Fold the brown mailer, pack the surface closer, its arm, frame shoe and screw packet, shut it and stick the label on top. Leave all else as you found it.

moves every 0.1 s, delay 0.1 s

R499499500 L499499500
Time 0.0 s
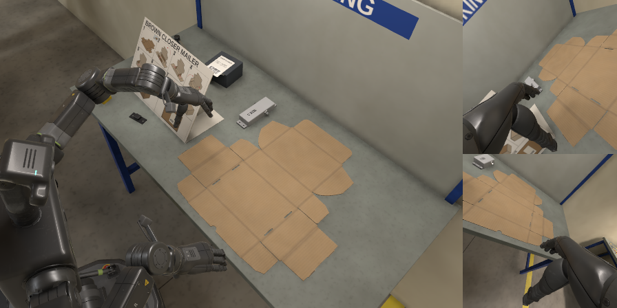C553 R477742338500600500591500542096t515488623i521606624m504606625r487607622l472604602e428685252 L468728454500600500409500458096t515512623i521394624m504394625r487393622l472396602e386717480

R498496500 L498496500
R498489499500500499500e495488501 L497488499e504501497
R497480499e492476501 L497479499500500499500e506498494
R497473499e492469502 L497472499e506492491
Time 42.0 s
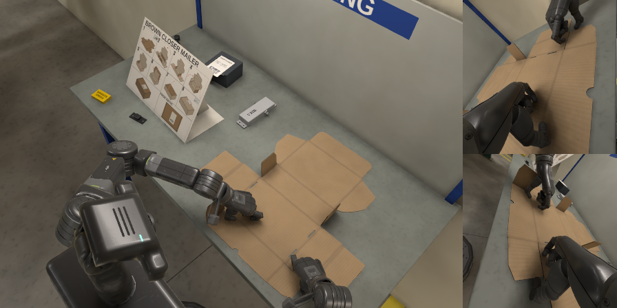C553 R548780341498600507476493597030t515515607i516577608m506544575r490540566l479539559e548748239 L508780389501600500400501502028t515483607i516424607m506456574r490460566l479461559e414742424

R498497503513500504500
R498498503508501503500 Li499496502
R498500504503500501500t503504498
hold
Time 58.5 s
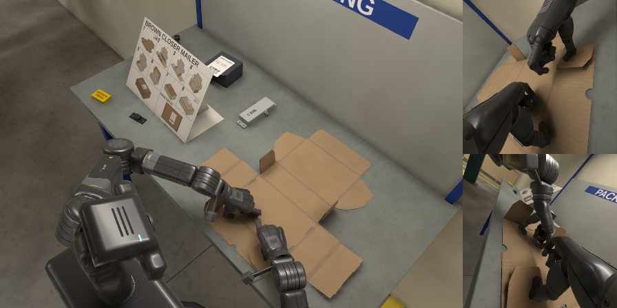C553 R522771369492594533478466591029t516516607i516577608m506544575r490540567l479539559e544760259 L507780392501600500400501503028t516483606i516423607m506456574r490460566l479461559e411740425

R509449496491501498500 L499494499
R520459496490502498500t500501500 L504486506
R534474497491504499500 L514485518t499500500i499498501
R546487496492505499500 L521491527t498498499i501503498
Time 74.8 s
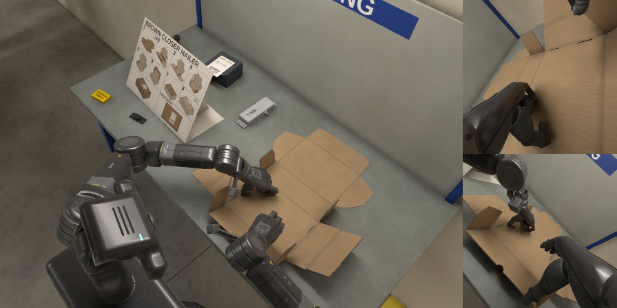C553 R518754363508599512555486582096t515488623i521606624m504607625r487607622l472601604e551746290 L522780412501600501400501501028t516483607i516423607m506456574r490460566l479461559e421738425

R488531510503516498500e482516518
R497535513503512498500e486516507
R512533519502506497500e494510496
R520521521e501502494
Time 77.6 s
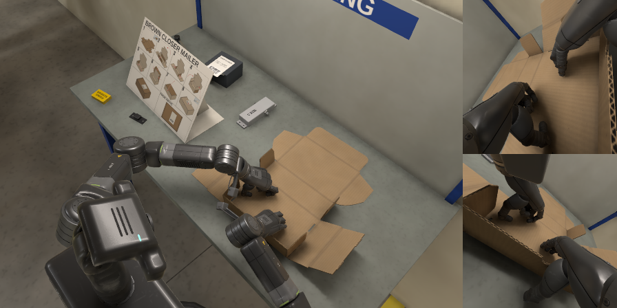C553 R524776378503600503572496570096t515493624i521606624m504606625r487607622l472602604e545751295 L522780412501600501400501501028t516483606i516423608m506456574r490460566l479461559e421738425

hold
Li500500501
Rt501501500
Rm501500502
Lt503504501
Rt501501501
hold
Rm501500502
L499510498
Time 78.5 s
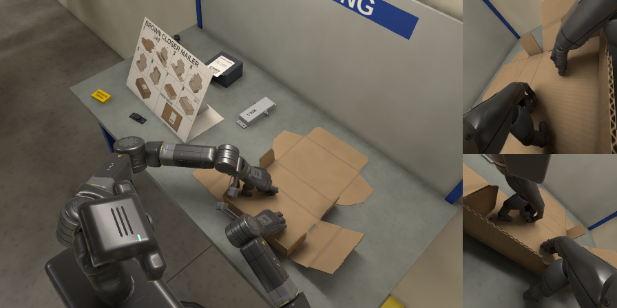C553 R524776378503600503571496570096t516493624i521606624m504606625r487607622l472602603e545751295 L522780412501600501400501501028t516483607i516423608m506456574r490460566l479461559e421738425

Rt500500499 L505495502499499501500
L512475508499498501500t502504500
L518456515498496500500t500501500i500500499
Rt501501501 L517452516496493500500t498498499
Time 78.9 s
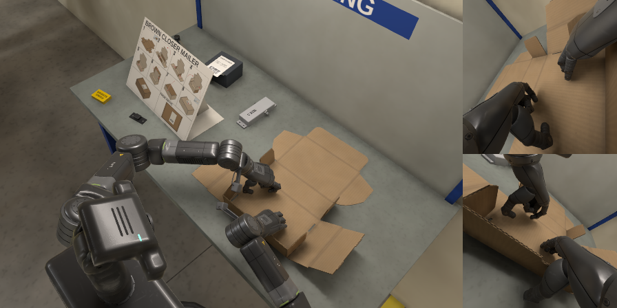C553 R524776378503600503572496570096t516493623i521606624m504606626r487607622l472602603e545751295 L526770415500600499400500498032t518486607i516423608m506456574r490460566l479461559e425734426

L512463515493490500500t498497499
Rt500500501 L506476514491486500500
L503484512489485500500
Rm501501501 L503485512489484499500t499500500
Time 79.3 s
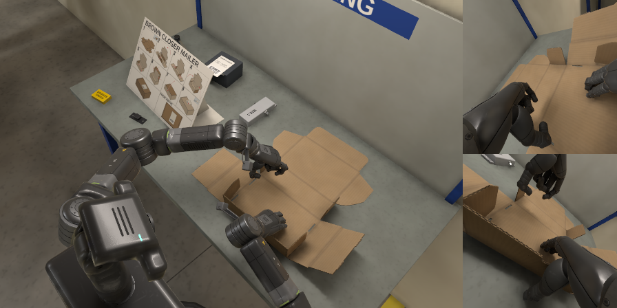C553 R524776378503600503572496570096t516493624i521606624m504606626r487607622l472603603e545751295 L529758420502599487402499480029t517483607i516423607m506456574r490460566l479461559e429730427

Rt500500499 L502486512489484500500
Rt500499499 L502487512489485500500
Rt500500499 L502486511488485500500e499493502
Rt500501500m501501501 L502486511488485500500
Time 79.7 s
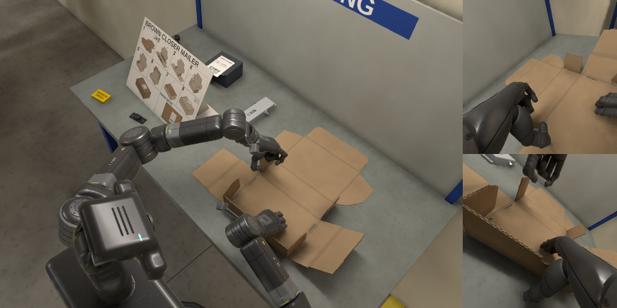C553 R524776378503600503572496570096t516492623i521606624m504606625r487607622l472603603e545751295 L529752424507596472409495460029t516483607i516423607m506456574r490460566l479461559e429728427

Rt500501500m501502501 L501487512489484500500
L501487512489484500500
L501487512489484500500
L502487511489485499500
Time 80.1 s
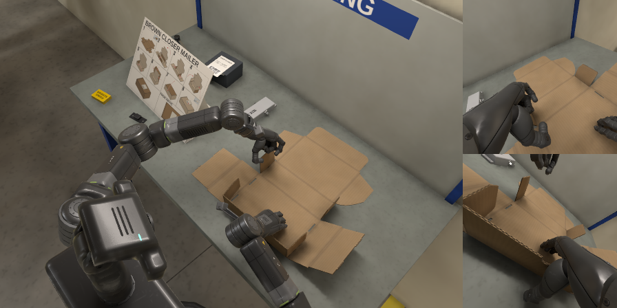C553 R524776378503600503572496570096t516493623i521606624m504606625r487607622l472603603e545751295 L529746428515590459420487441029t516483607i516423607m506456574r490460566l479461559e429726428

L502491507492490500500
hold
L502500501
hold
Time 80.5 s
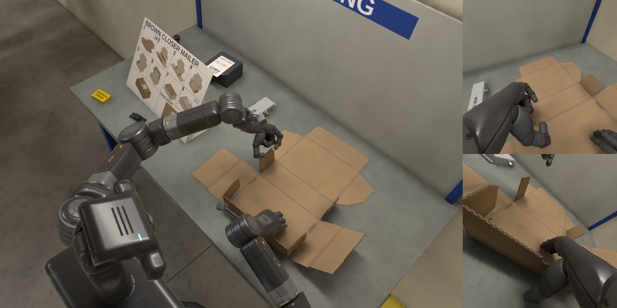C553 R524776378503600503572496570096t516493623i521606624m504606625r487607622l472603603e545751295 L530743429519587454426483436029t516483607i516423607m506456574r490460566l479461559e429725428

hold
hold
Rm502502502
L502502501
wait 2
L502501501
hold
Rm501503501
hold
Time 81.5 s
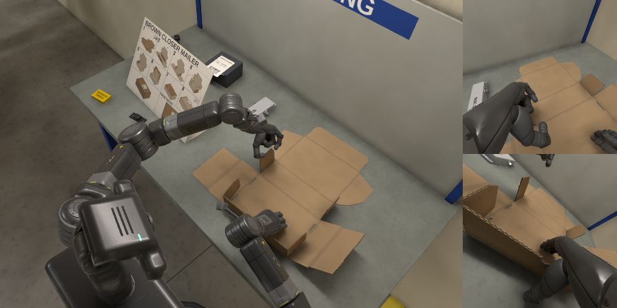C553 R524776378503600503572496570096t516493623i521606624m504606626r487607622l472603603e545751295 L530744429519587455425483436029t516483607i516423607m506456574r490460566l479461559e429726428

Lt501503504i500494503m500500504r500500501
Rm501503500 Lt502515511i500478507m499492519r499499513l500500502
Lt501531512i502461504m497459539r497481538l499496526
Lt499543500i505456496m495427532r497437546l495466545
Rm501498502 Lt497538490m498428515r497414525l491425529
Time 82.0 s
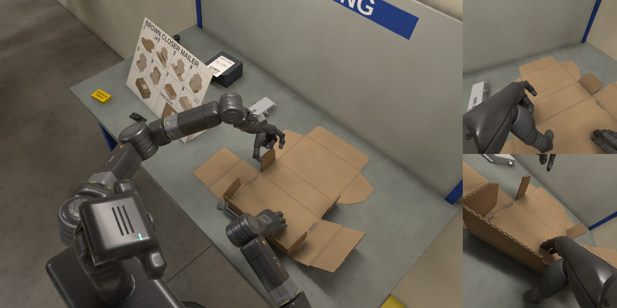C553 R524776378503600502572497570096t515492623i521606624m504610624r487607622l472603603e545751295 L530744430519587454425483436095t517513620i518385613m501421614r488442605l478457586e429726428

Rm501497502 Li504485494m503451496r500430501l489422502
Rm501496502 Lt499508493m502478493r502470492l494450483
Lt500503497r501488493l500484488
Rm501495502 Lt500501498l501493493
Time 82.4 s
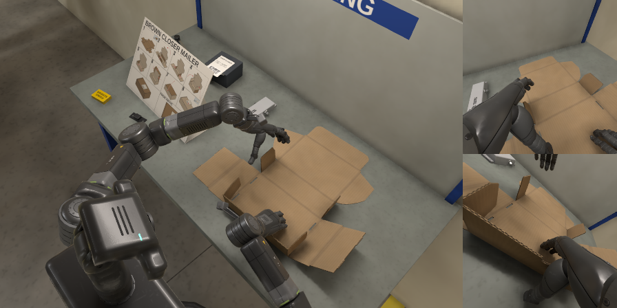C553 R524776378503600502572497570096t515492623i521606624m504610624r487607622l472603603e545751295 L530744430519587454425483436096t515536607i521370607m504371609r488374607l469380589e429726428

Rt501501501m501494502 Ll501496496
Ll500497496
Rm500493503 Ll500498498
Rm500493503 L501501503498498498500
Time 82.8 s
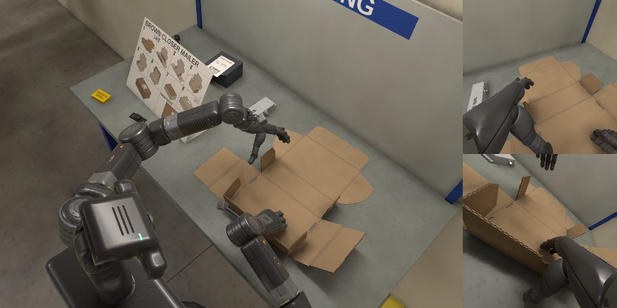C553 R524776378503600502572497570096t516492623i521606624m504609624r487607622l472603603e545751295 L530744430519587454425483436096t515536606i521370607m504370609r488369604l470377586e429726428

Rm500492503 L501504507493496494500
L501507511489494491500
Rm500491503 L502509512487494490500
Rm500490503 L502509512487494490500
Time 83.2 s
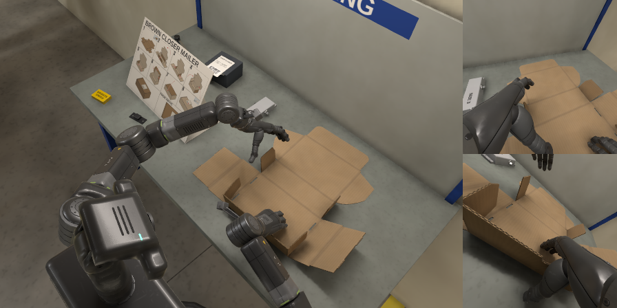C553 R524776378503600502571496570096t516492624i521606624m504609625r487607622l472603603e545751295 L531746433532578445428482433096t515536606i521370607m504370609r488369604l470376584e425730427

Rt501502501 L502508511488494490500
Rm501490503 L502512511488493490500
Rt500502500m501489503 L502519510489494490500
Rt500500499 L502529506491496493500
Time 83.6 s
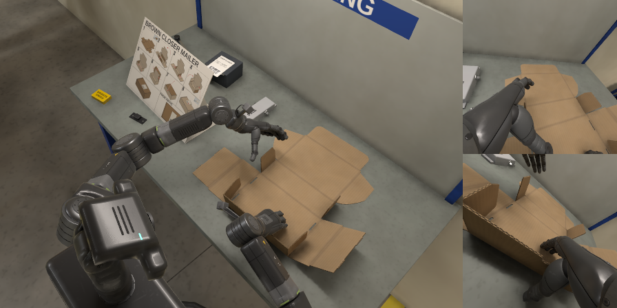C553 R524776378503600503571496570096t516492624i521606624m504609625r487607622l472603603e545751295 L532750437547562437431480430096t515536606i521370607m504370609r488369604l470376584e421738425

Rm501488503 L502540502495497496500
Rt500502500 L500538495e492516494
Rt500501500 L494523488
Rm500488503 L490504483
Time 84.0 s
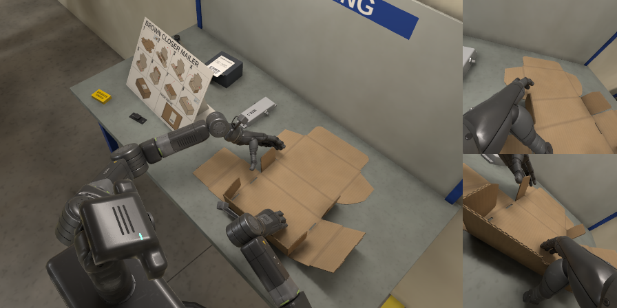C553 R524776379503600503572496570096t516491623i521606624m504608625r487607622l472603603e546751295 L531764435550557435432479429096t515536606i521370607m504370609r487369604l470376584e417745423

Rm500487503 L488496482
L488493483
L489487486
Rm501486502 L489485486r500501501
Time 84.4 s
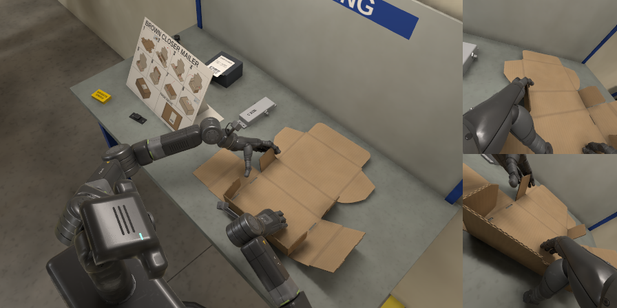C553 R524776379503600503571496570096t516491623i521606624m504607625r487607622l472603603e546751295 L526761429551557436433480429096t515536606i522370607m505366606r487368603l470376584e410744423

L488484485m499505502r501502502
L486485483m499506502
Rm499489503 L486487481m498507503r503504503
Rm499491503 L486491480500500500500r503505504
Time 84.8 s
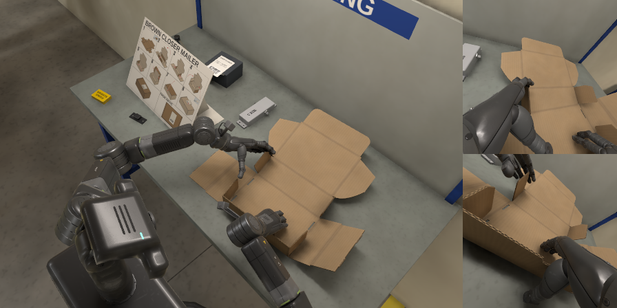C553 R524776379503600503571496570096t516491623i521606624m505603625r487607622l472603603e546751295 L520755424551558436433480429096t515536606i522370607m505368607r485365602l470376584e404742424

L486496477502498499500m498506503r504507504
Rm499492503 L487502475503497498500r503508505
Rm498493503 L488506474503496497500r502510506
Rm498493503 L489511474504495496500m496505502r500511508
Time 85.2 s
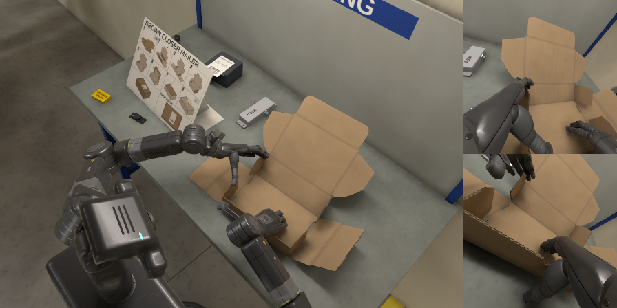C553 R524776379503600503571496570096t516492623i521606624m505604625r487607622l472603603e546751295 L515753416557559442436488425096t515536606i522370607m507370608r490364600l470376584e395742422

Rm498494503 L492517476506493495500m495504502r499512509
L496518480505494495500r498513509
Rm498494503 L500513488501497498500r498513509
Lm493502501r500512507
